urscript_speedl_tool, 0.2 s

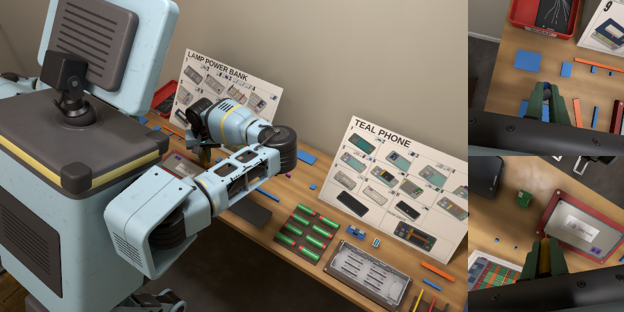R -109 985 872, -1 100 0, -100 -1 -8, 13. L -388 989 1085, 25 90 35, 81 0 -58, 10. Base. Camera 1075, -1 75 67, 100 1 0

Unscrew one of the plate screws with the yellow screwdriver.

speedl(in_tool([-0.008, 0.007, -0.007, 0.00, 0.00, 0.00]), a=5) # right
rq_move(255) # right
speedl(in_tool([0.000, 0.000, 0.000, 0.00, 0.00, 0.00]), a=5) # left
rq_move(255) # left
set_base([0.000, 0.000, 0.00])
